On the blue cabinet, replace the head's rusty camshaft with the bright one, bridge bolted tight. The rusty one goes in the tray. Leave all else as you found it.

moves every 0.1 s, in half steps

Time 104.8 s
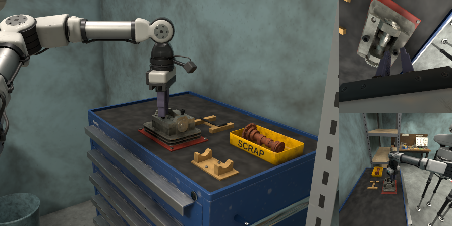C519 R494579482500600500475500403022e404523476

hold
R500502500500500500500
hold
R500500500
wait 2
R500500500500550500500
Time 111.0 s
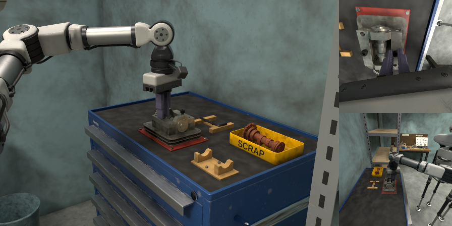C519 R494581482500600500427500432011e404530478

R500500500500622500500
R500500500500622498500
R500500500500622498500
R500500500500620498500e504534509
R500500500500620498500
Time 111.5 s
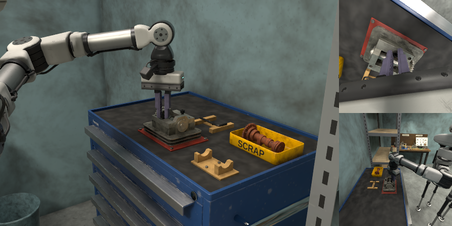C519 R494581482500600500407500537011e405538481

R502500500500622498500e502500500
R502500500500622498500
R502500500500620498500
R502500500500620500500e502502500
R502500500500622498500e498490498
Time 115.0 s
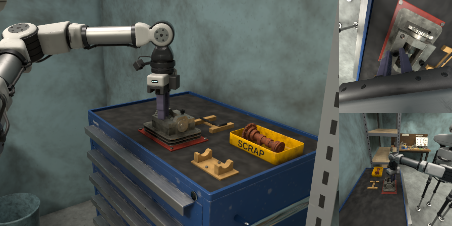C519 R494581482500600500526500597018e404528478

R500500500500380500500
R500500500500380500500e500506502
R500500500500380500500
R500502500498380500500e500506502
R500500500500380500500e500504502
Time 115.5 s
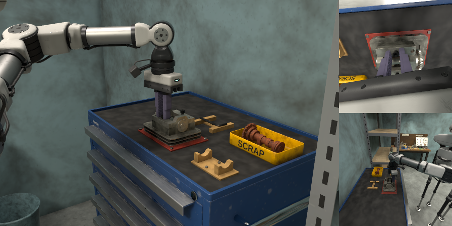C519 R494581482500600500424500565018e404528478

R500500500500380500500
R500498500500380500500e500500500
R500500500500380500500
R500502500498380500500e501512504
R500500500498380502500
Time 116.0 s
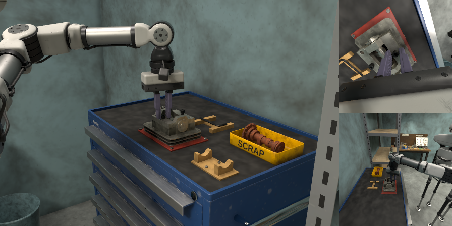C519 R494581482500600500408500461018e404528478

R500500500500380502482e501486494
R500498500500382500500
R500500500500398500500e499490496
R500500500500480500500e502524511
R500500500500568500500
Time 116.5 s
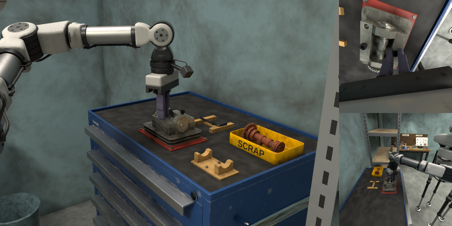C519 R494581482500600500447500415012e404527478

R500500500500612500500
R500500500500620500500
R500500500500620500500e501520506
R500500500500622498500
R500500500500622498500
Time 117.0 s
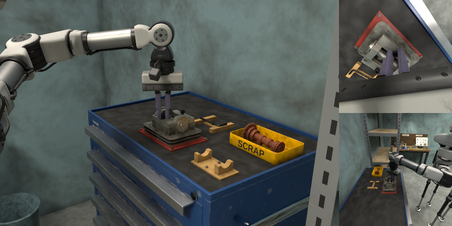C519 R494581482500600500401500510012e405535480

R500500500500620500500
R500500500500620498500
R502500500500622498500
R502500500500622498500e504512503
R502500500500620498500e498492498
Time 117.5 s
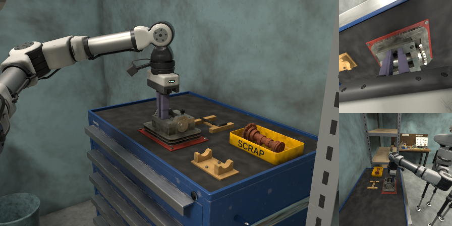C519 R494581482500600500466500594012e405540481

R502500500500620498500e499484496
R502500500500622498500
R502500500500622498500
R502500498500620498500e500498500
R502500498500620498500
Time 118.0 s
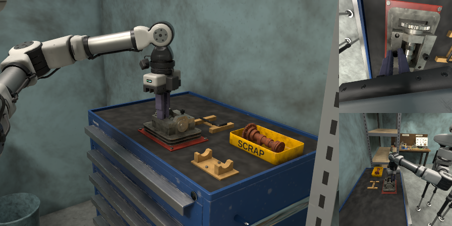C519 R494581483500600500561500579012e405540481

R502500498500622500500
R500500498500622500500e498490498
R500500498500622498500
R500500498500622498500
R500500498500622500500e500500500
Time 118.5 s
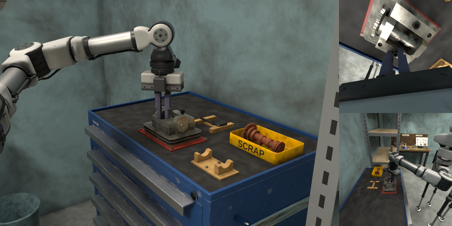C519 R494581483500600500595500468012e405540482

R500500498500620500500e496490497
R500500498500620500510
R500500498500622500506
R500500498500606500500
R500500498500522500500
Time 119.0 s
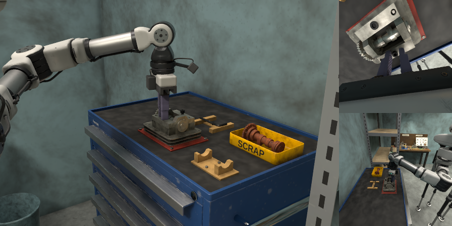C519 R494581482500600500525500403018e406542482

R500500500500430500500
R500500502500386500500
R500500502500380500500
R500500500500380500500
R500500500500378500500e494466491
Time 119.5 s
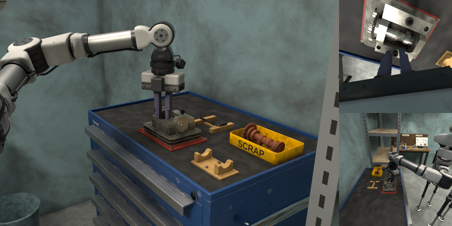C519 R495581482500600500596500471018e405537481

R500500500498378500500
R500500500498380500500
R498500500500380500500
R500498500500378500500
R500500500500378500500e498492498
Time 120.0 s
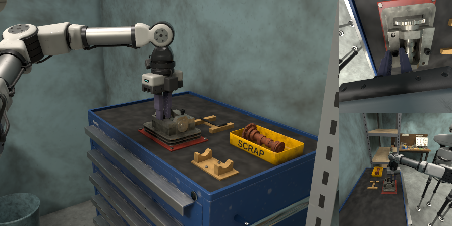C519 R494581482500600500567500574018e404528478

R500500500500380500500
R500502500498380500500e500500500
R500500500498378500500e500506502
R500500500500378500500e498500500
R500500500500380502500e502502500
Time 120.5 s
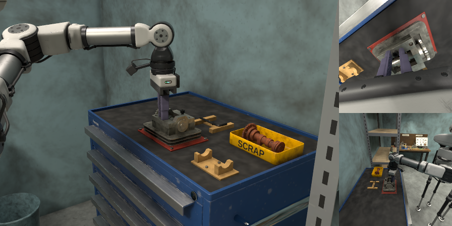C519 R494581482500600500462500593018e404528478

R500500500500380500500
R500500500500378500500e500506502
R498498500500378500500e500504502
R500500500498380500500e502506502
R500500500500380500500e502500500
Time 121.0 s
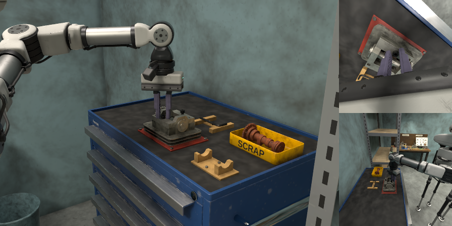C519 R494581482500600500400500506018e404529478

R500500500500380500500
R500500500500378500500e502500500
R500500500498378500500
R502502500498380500500e501484494
R500500500500388502482
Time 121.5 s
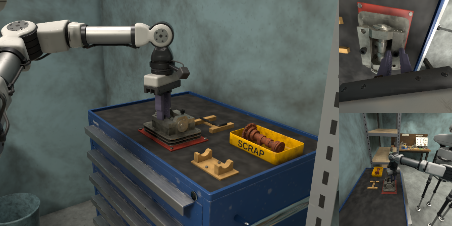C519 R494582482500600500451500413018e404526477

R500498500500428502500
hold
R500500500500496500500
hold
hold
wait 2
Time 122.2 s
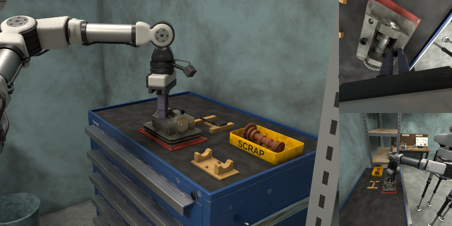C519 R494581482500600500470500404012e404524476

R500500500500550500500
R500500500500600498500
R500500500500618498500
R500500500500618498500e501540515
R500500500500620498500
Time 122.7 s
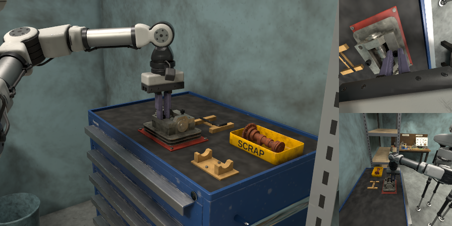C519 R494581482500600500406500465012e404530479

R500500500500620498500
R500502500500620498500
R500502500500620498500
R500502500500620498500
R502502500500620498500
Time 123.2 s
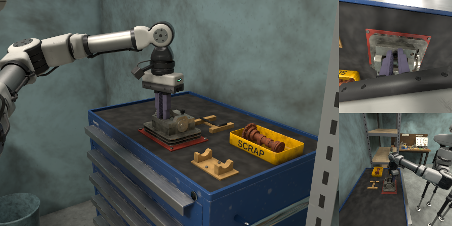C519 R494581482500600500427500569012e405538481

R502502500500620500500e500508502
R502502500500620500500e500500500
R502502500500620498500
R502502500500620498500e500508502
R502502500500620498500e498492498
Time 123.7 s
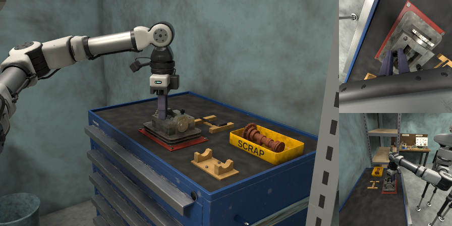C519 R494581482500600500529500596012e405540481

R502502498500620500500
R502502498500620500500
R502502498500620498500e500490498
R500502498500620498500
R500502498500620498500
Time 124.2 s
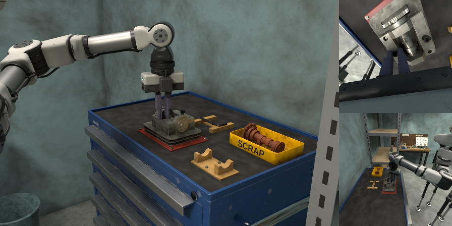C519 R494581483500600500599500516012e405539481

R500502498500620500500e500500500
R500502498500620500500e498490498
R500502498500620500500
R500502498500620500510
R500502498500620500506
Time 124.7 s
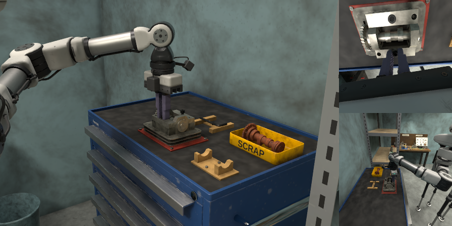C519 R494581483500600500558500419012e406541482

R500502498500604500500
R500502498500522500500
R500500500500432500500
R500500500500388500500
R500500500500380500500
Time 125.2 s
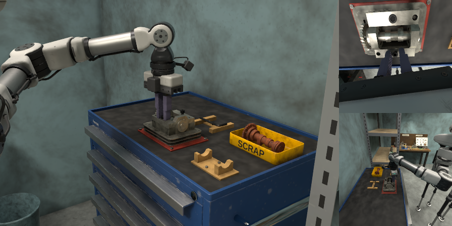C519 R494582482500600500577500436018e406541482

R500500500500378500500
R498498500498378500500
R500498500498378500500
R500500502500380500500
R500500502500380500500
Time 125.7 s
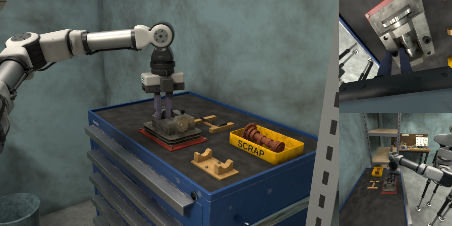C519 R494582482500600501591500542018e404534480

R500500500498378500500
R500500500498378500500
R500500500500380502500e501488496
R500500500500380502500
R500500500500380500500e498494498
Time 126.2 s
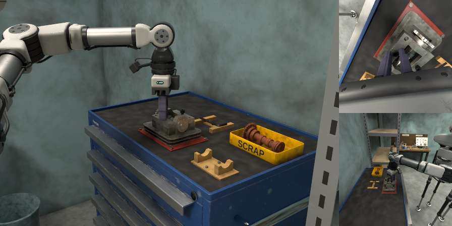C519 R494582482500600500501500600018e404528478

R500500500500378500500e498504502
R500500500500378500500
R500500500500380500500e500504502
R500500500500380500500
R500500500498378500500e500508502
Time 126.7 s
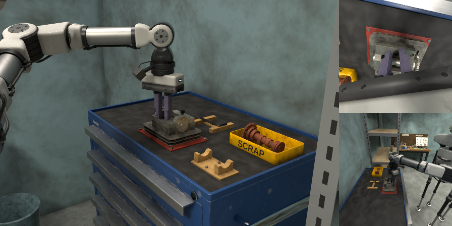C519 R494582482500600500410500545018e404528478

R500500500500378500500e500506502
R500500500500380500500
R500500500500380502500e502500500
R500500500498378500500
R500500500500378500482e500494498
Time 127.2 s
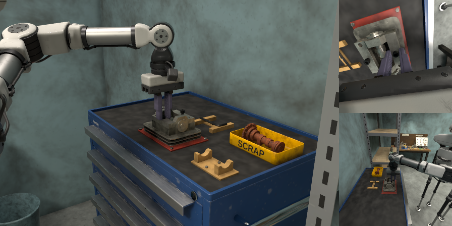C519 R494582482500600500415500448018e404528478

R500500500500380502500
R500500498500396500500
R500500500500478500500
R500500500500568500500e500526510
R500500500500614500500
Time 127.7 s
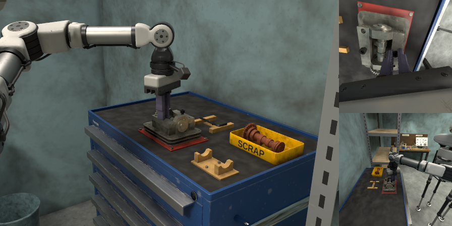C519 R494582482500600500434500425012e404527477

R500500500500622500500
R500500500500622500500
R500500500500620500500
R500500500500620498500
R500500500500620498500
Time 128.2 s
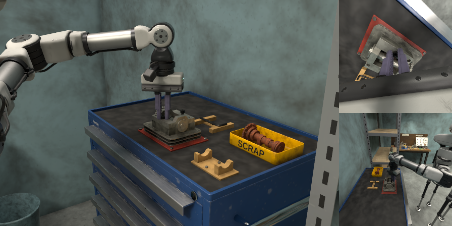C519 R494582482500600500404500527012e405535480

R500500500500622500500e502534509
R502500500500622500500
R502498500500620498500e500502500
R502498500500620498500
R502498500500622498500
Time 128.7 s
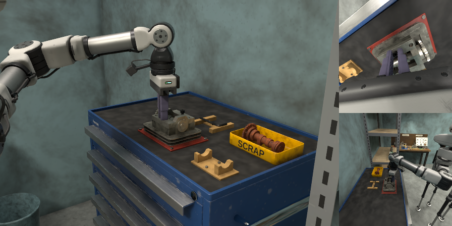C519 R494582482500600500482500598012e405539481

R502498500500622500500e500508502
R502498498500622498500e498488498
R502498498500622498500
R502498498500622500500e502504500
R500500500500622500500e500492498
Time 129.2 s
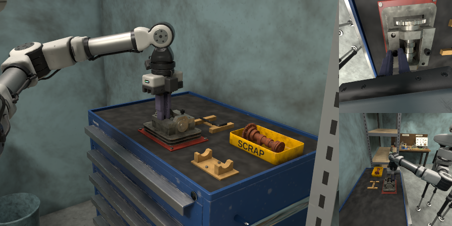C519 R495582482500600500581500558012e405540481

R500500500500622500500
R500500502500622500500
R500500500500622500500e500492498
R500500500500622498500e495486497
R500500500500622498500
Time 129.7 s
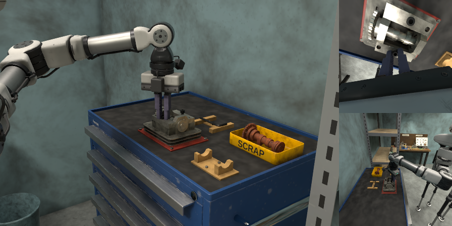C519 R494582482500600500588500453012e405539481

R502500500500622500500
R502500500502622500500
R500500498500616498510
R500500498500574498500
R500500500500528500500
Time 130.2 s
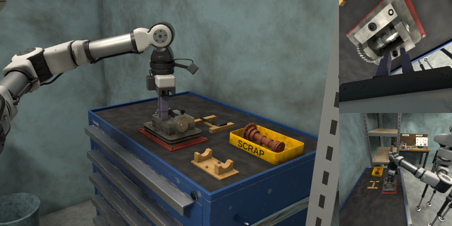C519 R494582482500600500520500402022e406544482

R500500500
hold
hold
R500498500500488500500
R500494500500472500500
R500490500500450500500
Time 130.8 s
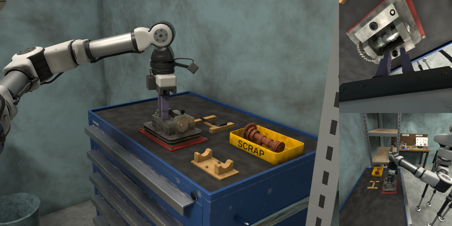C519 R495581482500600500528500404022e406543482

R500488500500432500500e492450488
R500486502500412500500e489440486
R500482502500398500500e493452486
R502482500498392500500e500472492
R504484503498390500500e503482495
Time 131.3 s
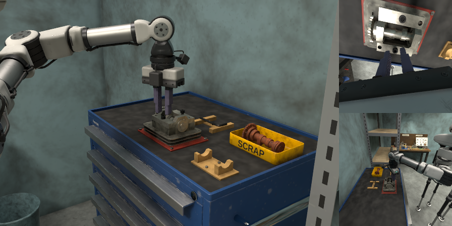C519 R495577482500600500590500456022e405532479

R507488505500388500500
R509492506500388500500
R513494507500388500500
R515498509500388500500e514482493
R516500511500388500500e515494497
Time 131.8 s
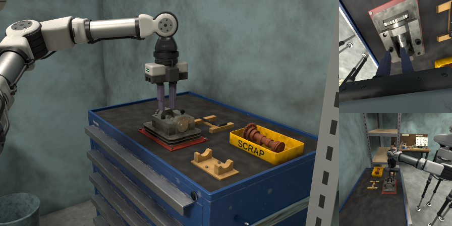C519 R497575484500600500584500555022e408526477

R514500511498388500500e518508503
R514500511500390500500e516502501
R516500511500390500500e517494497
R516500509500388500500e518504502
R516500509500388500500e518502500
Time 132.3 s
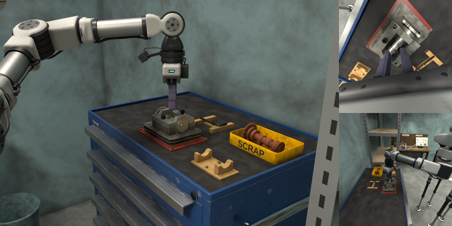C519 R502575487500600500495500600022e412526477

R516500511500388500500e517494497
R516500511500388500500e516502499
R516500509500390500500e518502500
R516502511500390500500e517498497
R514502511500388500500e516506501
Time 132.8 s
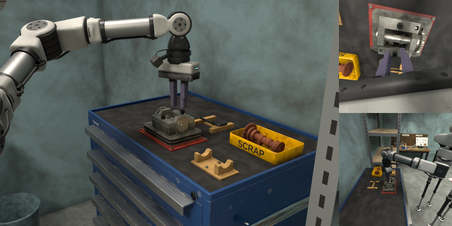C519 R506575490500600500412500547022e417526477

R513504509500388500500e514506501
R511506508500388500500
R507508505500388500500e508506502
R504514501500390500500e504508503
R502518500500394500500e502496498
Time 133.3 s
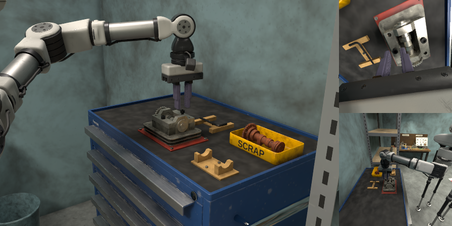C519 R508577492500600500415500448022e419528477

R500514500500408500500e501490496
R500512500500426500500
R500510500500448500500
R502504500500466500478
R500502500500484500500
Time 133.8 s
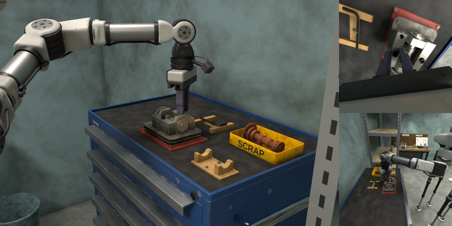C519 R509580492500600500460500408022e419525476

hold
hold
R500500500500500500500
hold
hold
hold
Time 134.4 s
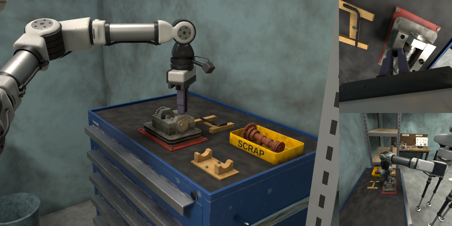C519 R509580492500600500462500407012e419525476

R500500500500548500500
R500500500500596500500
R500500500500614500500
R500500500500614500500
R500500500500616500500
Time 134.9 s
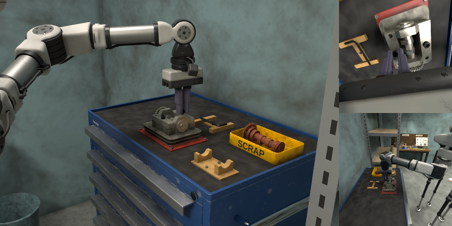C519 R508580492500600500408500460012e419530478

R500500500500616500500
R500500500500616500500
R500500500500616500500
R500500500500616500500
R502500500500616498500
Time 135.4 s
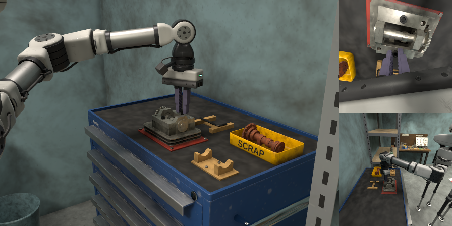C519 R508581492500600500421500562012e420535479

R502500500500616498500
R502500498500616498500
R502500498500616498500
R502500498500616498500
R502500498500616500500
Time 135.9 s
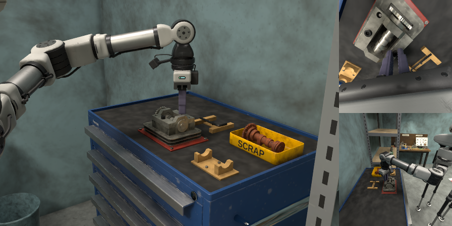C519 R508581492500600500517500599012e420539480

R502500498500616500500
R502500498500616498500e498496500
R500500498500616498500
R500500498500616498500
R500500498500616500500
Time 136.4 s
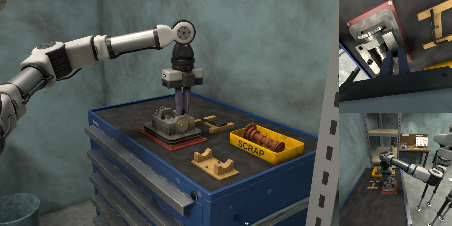C519 R508581492500600500595500532012e420540481

R500500498500618500500
R500500498500618500500e498488498
R500500498500616500500
R500500498500616500510
R500500498500616500506
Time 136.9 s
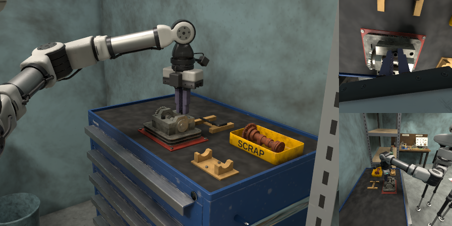C519 R508581492500600500573500431012e421541481

R500500498500600500500
R500500498500518500500
R500500500500430500500
R500500502500388500500
R500500500498380500500
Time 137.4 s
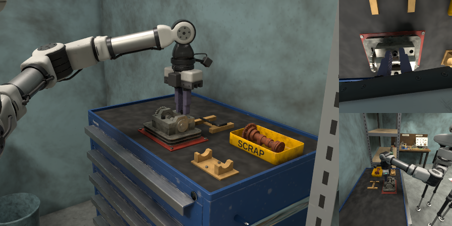C519 R509581492500600500577500436018e421540481

R500500500498378500500
R500500500500378500500e495476495
R500500500500378500500
R500500500500380500500
R500500500500380500500
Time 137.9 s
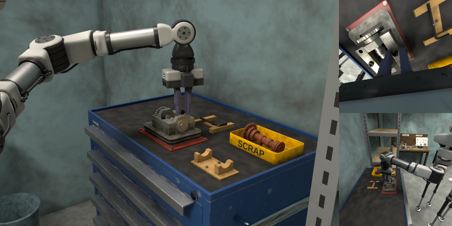C519 R509581492500600500591500541018e420535479

R500500500500378500500
R500500500498378500500
R500500502498380500500
R500500500500380500500
R500500500500378500500
